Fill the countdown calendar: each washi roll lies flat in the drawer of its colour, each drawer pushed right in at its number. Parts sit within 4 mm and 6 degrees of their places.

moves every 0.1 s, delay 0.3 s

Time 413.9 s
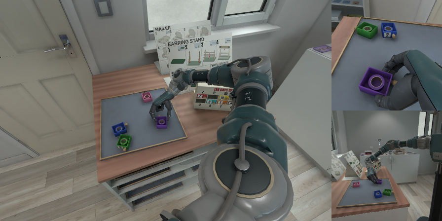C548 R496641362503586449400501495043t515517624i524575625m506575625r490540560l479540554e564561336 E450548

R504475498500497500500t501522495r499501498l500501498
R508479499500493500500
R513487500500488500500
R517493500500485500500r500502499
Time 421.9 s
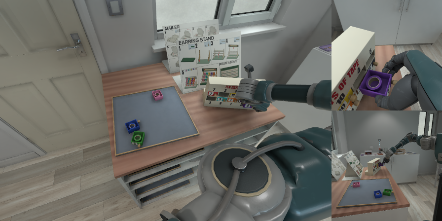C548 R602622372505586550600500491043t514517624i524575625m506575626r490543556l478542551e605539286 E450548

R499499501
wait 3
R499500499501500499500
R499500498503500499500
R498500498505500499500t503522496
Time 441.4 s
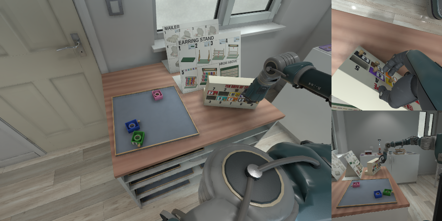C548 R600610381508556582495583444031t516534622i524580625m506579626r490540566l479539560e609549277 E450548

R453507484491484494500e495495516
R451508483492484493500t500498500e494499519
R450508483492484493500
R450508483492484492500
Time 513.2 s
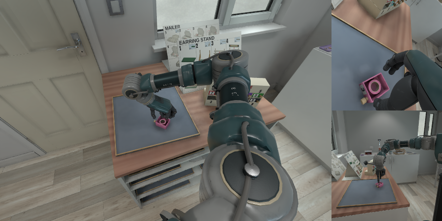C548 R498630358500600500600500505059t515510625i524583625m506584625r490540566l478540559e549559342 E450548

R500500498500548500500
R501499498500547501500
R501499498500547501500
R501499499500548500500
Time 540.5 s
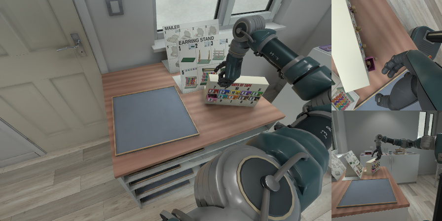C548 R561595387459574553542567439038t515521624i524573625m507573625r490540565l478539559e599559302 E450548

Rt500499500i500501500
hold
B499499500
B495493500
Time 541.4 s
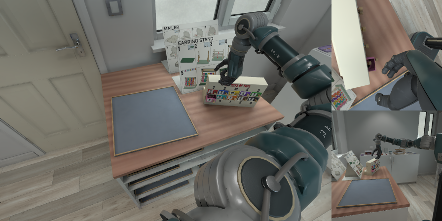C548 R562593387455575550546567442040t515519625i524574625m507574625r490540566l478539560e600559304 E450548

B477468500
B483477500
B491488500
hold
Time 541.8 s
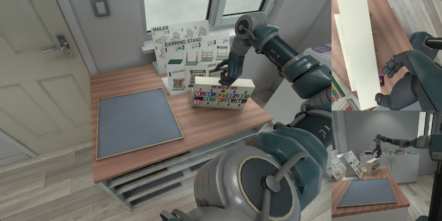C548 R561594387455574549546567441040t515519625i524574625m507574625r490540566l478539560e598559303 E450548

hold
hold
hold
hold
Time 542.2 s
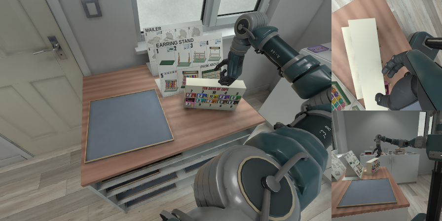C548 R560593387455574550546567442040t515519625i524574625m507574625r490540566l478539560e597559303 E450548

hold
hold
hold
R499500501500498499500
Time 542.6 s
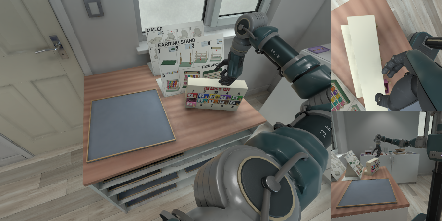C548 R561594387455574550546567442040t515519625i524574625m507574625r490540566l478539560e599559303 E450548

R500500505499495499500
R499501510498490498500
R499501514498485497500
R499502516497483496500
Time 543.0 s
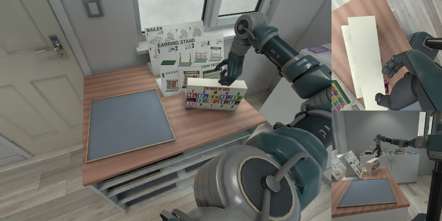C548 R561594387455575549547567442040t515519625i524574625m507574625r490540566l478539560e598559304 E450548

R499502517497482496500
R499502518497482496500
R499501518497482495500
R499501517498482495500
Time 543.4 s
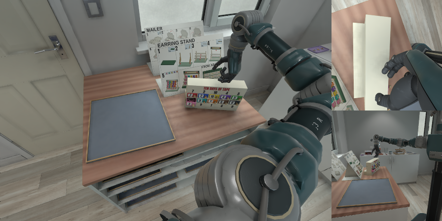C548 R561595392449578537560563450040t515519625i524574625m507574625r490540566l478539560e594557310 E450548

R498502517498482496500
R499502517497482496500
R499502518497482496500
R498502517498482496500
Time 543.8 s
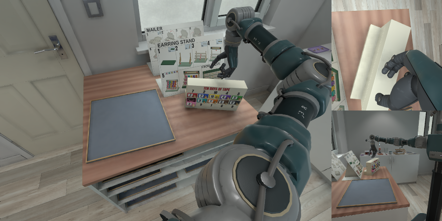C548 R561596400447582519575556465040t515519625i524574625m507574625r490540566l478539560e587554319 E450548

R498502517498482496500
R498504515498482496500
R498509514498482496500
R499518510499484497500
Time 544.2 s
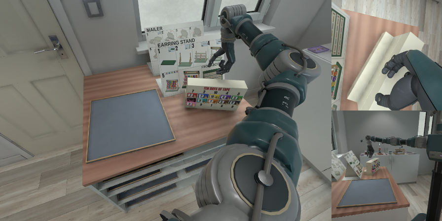C548 R561597407448586501584551484040t515519625i524574625m507574625r490540566l478539560e577552327 E450548

R500527507500485499500
R501534504501486501500
R501536503501487501500
R500535501501490501500
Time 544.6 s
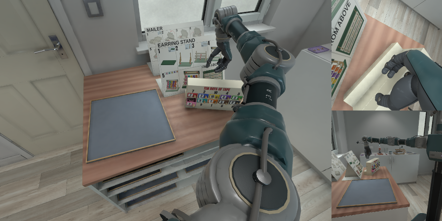C548 R560602413454588486588547505040t515519625i524574625m507574625r490540566l478539560e567552334 E450548

R499532500501492500500
R500527499501495500500
R500524498
R500522497
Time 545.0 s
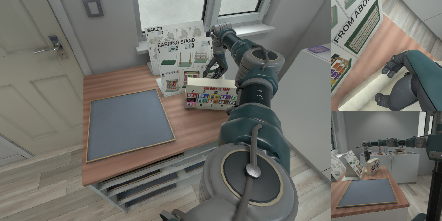C548 R560617415456587477585548521040t515519625i524574625m507574625r490540566l478539560e564555335 E450548

R500521497501500500500
R500519496
R500515495
R499508493
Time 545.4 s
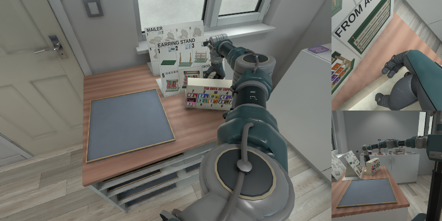C548 R561628415457587476584548525040t515519625i524574625m507574625r490540566l478539560e562559336 E450548

R499502491
R499499491
R499499493
hold
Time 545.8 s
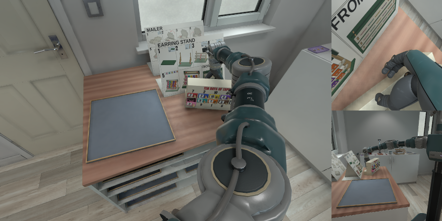C548 R560635414457587476584548525040t515519625i524574625m507574625r490540566l478539560e563561336 E450548

hold
hold
hold
R500498496
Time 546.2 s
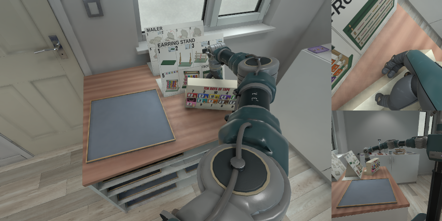C548 R560635412457587476584548525040t515519625i524574625m507574625r490540566l478539560e566560334 E450548

Rm499500500
R500498496m499500500
hold
hold
R500498495
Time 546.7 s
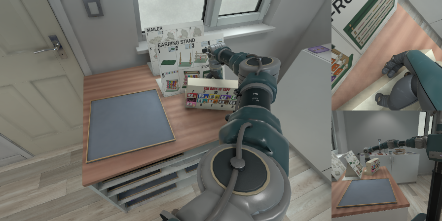C548 R560635412457587476584548526040t515519625i524574625m507575625r490540566l478539560e566559334 E450548

R500498494
R500499493m498498500
R500499492
R500499491m498497500
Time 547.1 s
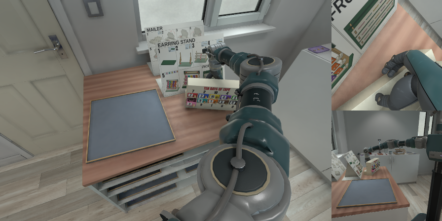C548 R560635411457587477584548526041t515519625i524574625m507576625r490540566l478539560e567559333 E450548

R500499491m498496500
R500499492
R500500492m497495499
R500500492m497495499
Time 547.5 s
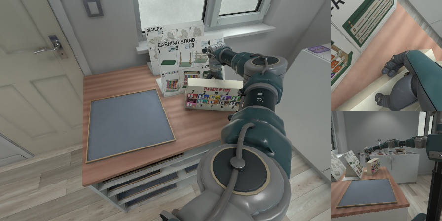C548 R560635410457587477584548526041t515519625i524574625m507577626r490540566l478539560e569558332 E450548

R500499492m498494499
R500499492m498494499
R500499492
R500499492
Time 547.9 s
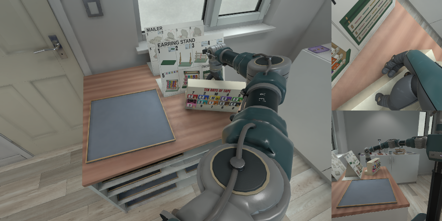C548 R560635409457587477584548526041t515519625i524574625m506576626r490540566l478539560e571558331 E450548

R500499492m499494498
R500499492
R500499493m499494498
R500499493m499494498
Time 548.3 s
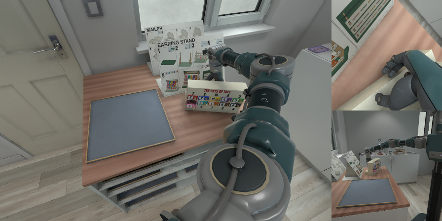C548 R560635407457587477584548526041t515519625i524574625m506576626r490540566l478539560e572557330 E450548

R500498493
R500498492
R500498492m499494499
R500499493
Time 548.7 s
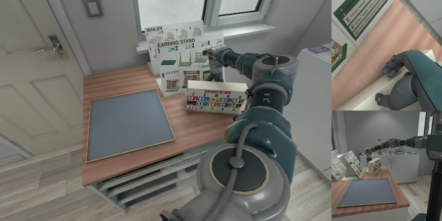C548 R560635406457587477584548526040t515519625i524574625m506575625r490540566l478539560e573556329 E450548

R500499493
R499499493m499494498
R499499493
R500498493
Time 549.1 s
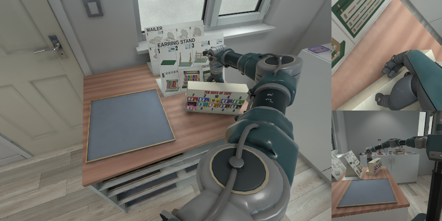C548 R560635404457587477584548526040t515519625i524574625m506574626r490540566l478539560e575556328 E450548

R500498494t500497500i500502501m498497499
R500496498t500495500i500505500m498500499
R500495502m498501499
R501495503m499502499
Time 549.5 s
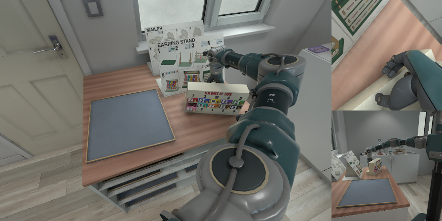C548 R559635403457587477584548526040t515519625i524574625m506574625r490540566l478539560e576555328 E450548

R501497503m501504500
R500498501m502504501
hold
hold
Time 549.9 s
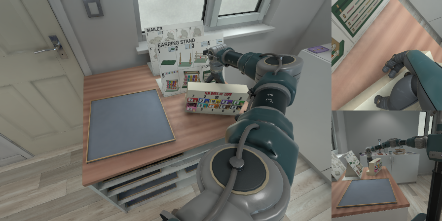C548 R560634405457587476584548526048t515515625i524579625m505576624r490540566l478539560e575556329 E450548

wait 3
R500499499
hold
R500499499
hold
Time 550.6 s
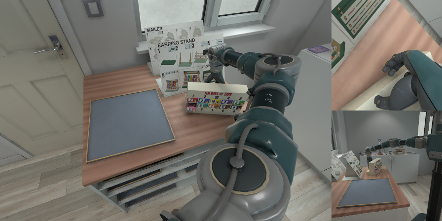C548 R560633405457587476584548525050t515515625i524579625m506579625r490540566l478539560e574556329 E450548

hold
R500495498
R500490499
R500481499
R500473499
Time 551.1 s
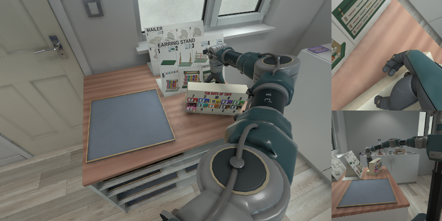C548 R560633406457587476584548525050t515515625i524579625m506579625r490540566l478539560e574556330 E450548

R501467499502501499500
R504466498504503498500
R506465496508505497500
R508466494511506496500e521495484
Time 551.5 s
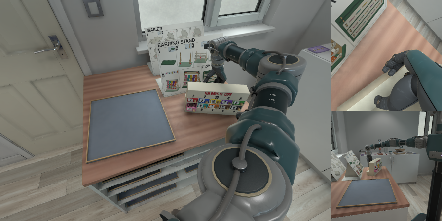C548 R560625406458588477584548525050t515515625i524579625m506579625r490540566l478539560e575555329 E450548

R509466493513507495500e521497482
R509467493513508494500e519498483
R508469493513507494500e515497485
R507472494512506495500e512498488
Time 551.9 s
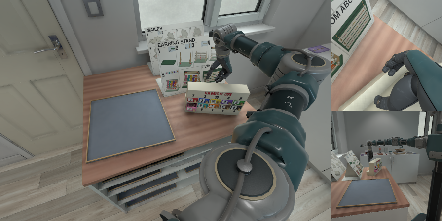C548 R563610406461592491588540525050t515515625i524579625m506579625r490540566l478539560e582551323 E450548

R505480495508505496500
R503487497505504498500
R501494499
R500498499501500500500
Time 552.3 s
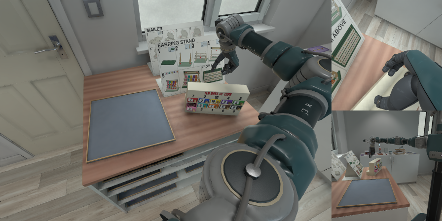C548 R566598405469594512593528522050t515515625i524579625m506579625r490540566l478539560e590551316 E450548

hold
hold
B501501500
B503509500
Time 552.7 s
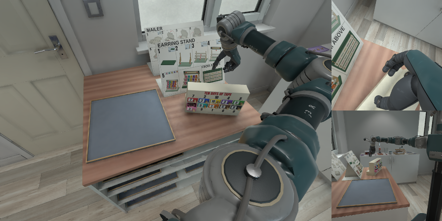C548 R567596405470594515594526521050t515515625i524579625m506579625r490540566l478539560e591551314 E450548

B507524500
B512539500
B515548501
B515548501
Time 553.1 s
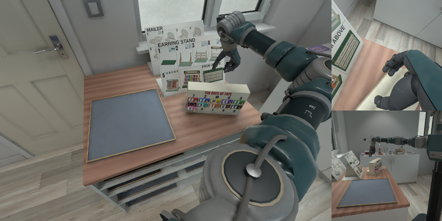C548 R566597404470594515594527521050t515515625i524579625m506579625r490540566l478539560e591551314 E450548

B513540501
B508525500
hold
hold
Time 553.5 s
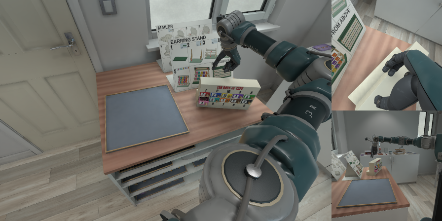C548 R567596404470594516594526521050t515515625i524579625m506579625r490540566l478539560e594551316 E450548

R503500499
hold
hold
hold
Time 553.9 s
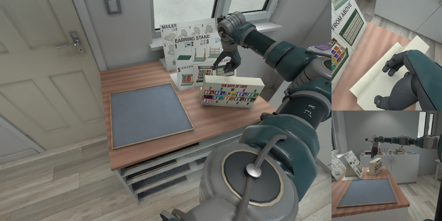C548 R568597405470594515594527521050t515515625i524579625m506579625r490540566l478539560e590551314 E450548

hold
hold
hold
hold
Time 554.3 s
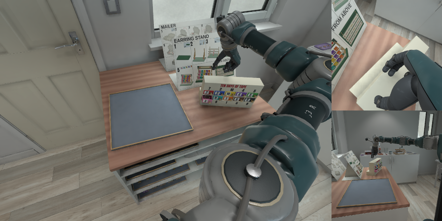C548 R567596404470594515594526521050t515515625i524579625m506579625r490540566l478539560e591551314 E450548

R503500494502501499500
R507501488504503498500
R514504477507505497500
R520506469510507496500
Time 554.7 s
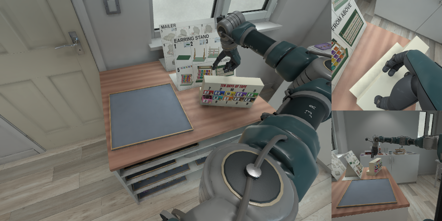C548 R567596404470594515594526521050t515515625i524579625m506579625r490540566l478539560e591551314 E450548

R525507462513508495500e525496458
R526508461513509494500e523498456
R526511462513509494500e518498459
R526514466512509495500e515497461
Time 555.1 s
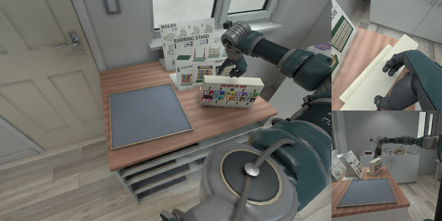C548 R574598395477593529597519516050t515515625i524579625m506579625r490540566l478539560e598549305 E450548

R528519473511508495500e510498469
R529524481510507495500e507501477
R530529488508507495500e504505486
R530530491507507496500e503507490
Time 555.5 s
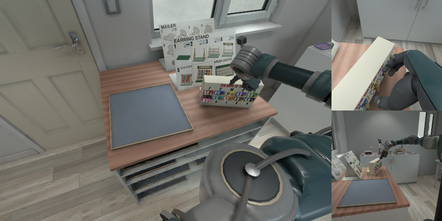C548 R586604381489587548599509506050t515515625i524579625m506579625r490540566l478539560e606548287 E450548

R529530492507506496500
R527527493506505496500
R519520495505504497500
R511513497503503498500
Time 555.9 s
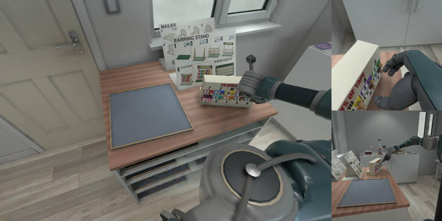C548 R599614377500581559600503497050t515515625i524579625m506579625r490540566l478539560e608549279 E450548

R505505498
hold
R499499499
hold
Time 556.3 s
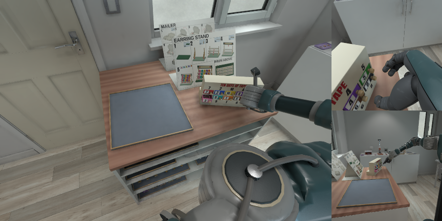C548 R607622375506577564600500492050t515515625i524579625m506579625r490540566l478539560e608551278 E450548

hold
hold
R498500501
R498500502
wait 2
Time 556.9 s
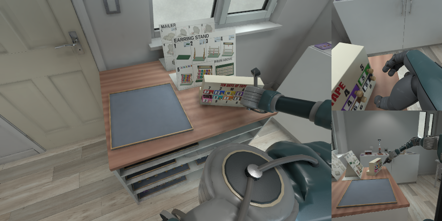C548 R608622375506577564600499492050t515515625i524579625m506579625r490540566l478539560e609551278 E450548

hold
Rt500499500i500501501
Rt500493501i498508502m499491497
Rt500484501i495517501m498474481
Rt500478499i493521498m499468462
Rt500481497i494517496m501477458
